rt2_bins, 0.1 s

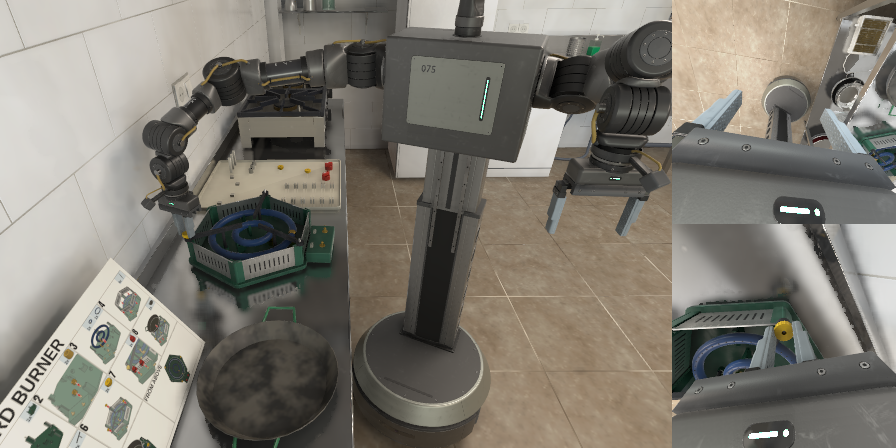R 470 -631 124, 0 0 -100, 3 -100 0, 24. L 417 323 383, 0 0 -100, 38 -93 0, 110. Base. Camera 1159 205 790, -75 -38 -54, -45 89 -1

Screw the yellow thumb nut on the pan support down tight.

0 128 128 128 128 128 83 254 128 128 128 128 128 128 0 128 128 128
